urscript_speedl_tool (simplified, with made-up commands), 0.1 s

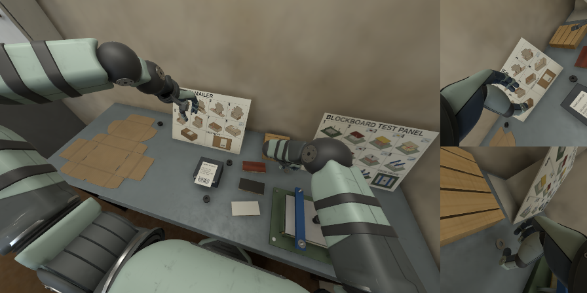R 345 659 364, 5 100 1, 99 -5 11, 22, tips 13 15 91, 14 63 92, 6 37 62, -8 34 56. L -107 346 406, 0 100 0, -45 1 -89, 36, tips 12 -15 104, 20 -63 105, 6 -63 105, -8 -34 55. Base. Head 17 53. Camera 695, 0 80 60, 100 0 0

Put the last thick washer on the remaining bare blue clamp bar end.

right: speedl(in_tool([-0.008, 0.008, 0.068, 0.00, 0.00, 0.00]), a=5)
right: rq_move(186)
right: set_thumb([0.000, 0.000, 0.000])
right: set_index([0.000, 0.000, 0.000])
right: set_middle([0.000, 0.000, 0.000])
right: set_ring([0.000, 0.000, 0.000])
left: speedl(in_tool([0.000, 0.000, 0.000, 0.00, 0.00, 0.00]), a=5)
left: rq_move(143)
left: set_thumb([0.000, 0.000, 0.000])
left: set_index([0.000, 0.000, 0.000])
left: set_middle([0.000, 0.000, 0.000])
left: set_ring([0.000, 0.000, 0.000])
set_base([0.000, 0.000, 0.00])
set_head([0.00, 0.00])
